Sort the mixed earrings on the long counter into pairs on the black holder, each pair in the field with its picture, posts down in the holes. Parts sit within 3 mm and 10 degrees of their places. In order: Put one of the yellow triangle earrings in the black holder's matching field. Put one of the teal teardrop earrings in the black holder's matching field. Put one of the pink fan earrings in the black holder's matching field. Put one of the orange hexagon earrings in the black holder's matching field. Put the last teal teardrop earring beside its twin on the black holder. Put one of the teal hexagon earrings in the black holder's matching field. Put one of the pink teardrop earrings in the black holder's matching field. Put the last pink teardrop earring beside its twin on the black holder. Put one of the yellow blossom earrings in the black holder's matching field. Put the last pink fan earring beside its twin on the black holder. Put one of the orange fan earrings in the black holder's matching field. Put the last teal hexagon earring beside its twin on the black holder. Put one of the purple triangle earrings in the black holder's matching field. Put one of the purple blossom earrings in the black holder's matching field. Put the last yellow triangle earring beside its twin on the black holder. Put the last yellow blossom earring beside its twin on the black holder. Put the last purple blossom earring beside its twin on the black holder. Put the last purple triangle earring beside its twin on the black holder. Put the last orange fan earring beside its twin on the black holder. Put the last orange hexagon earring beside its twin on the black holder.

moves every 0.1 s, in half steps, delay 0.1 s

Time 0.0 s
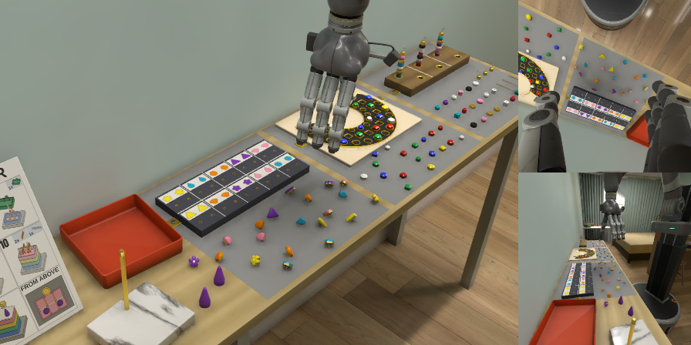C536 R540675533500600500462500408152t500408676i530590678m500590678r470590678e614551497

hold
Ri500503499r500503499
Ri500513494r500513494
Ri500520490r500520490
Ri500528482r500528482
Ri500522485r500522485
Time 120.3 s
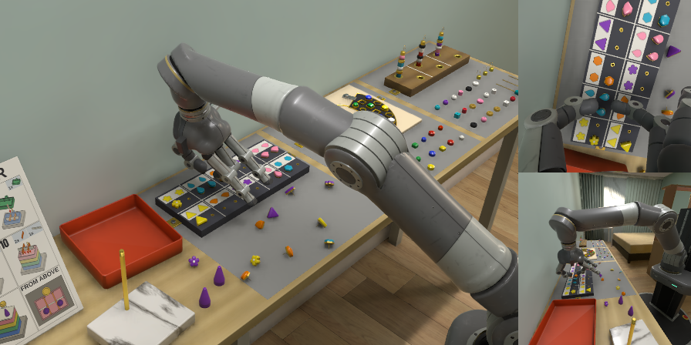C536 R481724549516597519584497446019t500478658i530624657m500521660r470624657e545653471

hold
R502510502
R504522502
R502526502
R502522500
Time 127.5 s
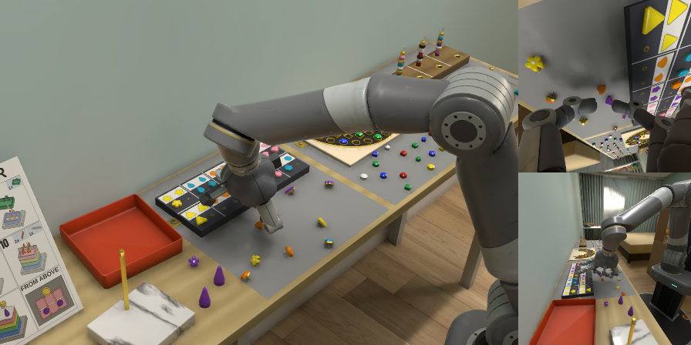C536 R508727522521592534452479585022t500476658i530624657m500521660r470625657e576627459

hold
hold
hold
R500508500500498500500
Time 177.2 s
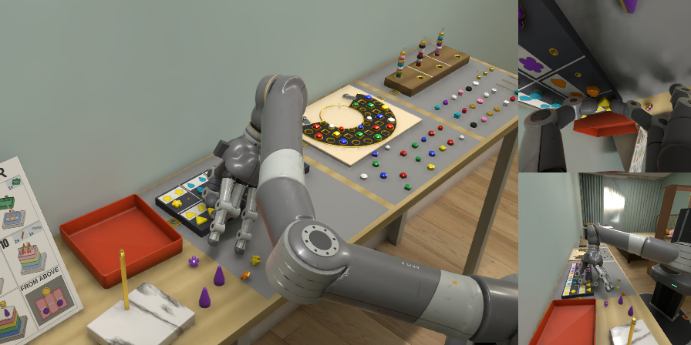C536 R483731524454586478530492405017t500477658i530612666m500518660r470613666e523685442

Rt500499500m500501500
Rt500497500m500502500
Rt500496500m500504500
hold
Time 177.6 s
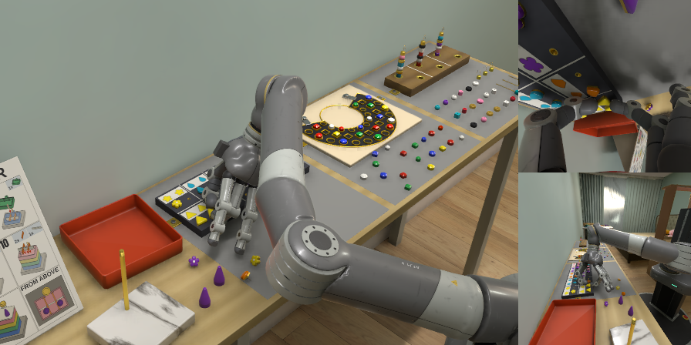C536 R483731524454586478530492405018t500477658i530612666m500518660r470613666e523685442

hold
Rt500498501
hold
R500492500t500498501
R500480500500500498500
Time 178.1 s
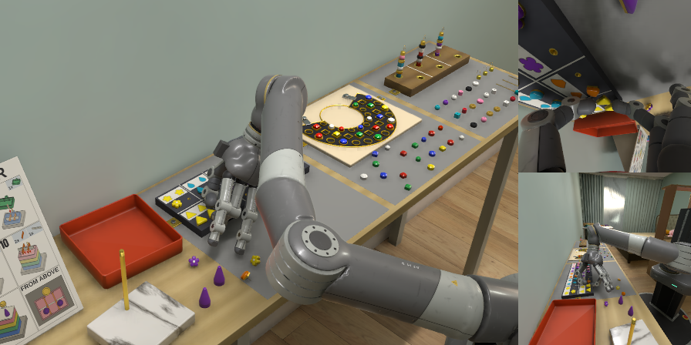C536 R484731524454586478530492405025t500474658i530612666m500522661r470613666e523685442

R504460496501498494500t500501500i500505497m500501500r500504497
R509448487503494484500i500508494r500508494
R519456466509486463500i500509493r500509494
R530472449517478444500i500507494r500507495
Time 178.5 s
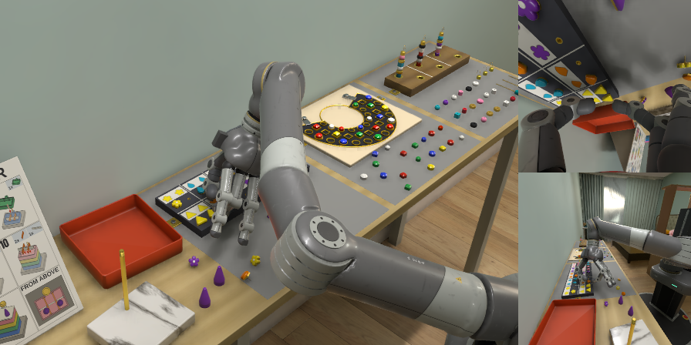C536 R485723523460589478531491405026t500474658i530617664m500522661r470616664e526678442

R535486437524472432500t500501500i500505496r500504496
R541496434530470425500r500502498
R540502430534470423500m500500499r500504497
R540504430536468425500r500503497
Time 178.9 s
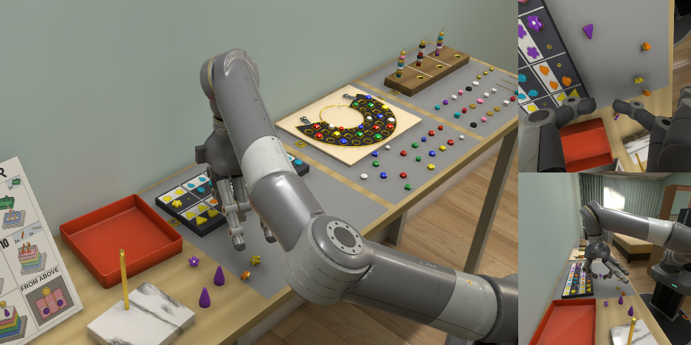C536 R494720511509599492544489411025t500475658i530624657m500523661r470621661e529674430

R540514432534470431500r500503497
R537526439533472439500i500500499
R524532458524480456500
R514534477514490475500i500501499
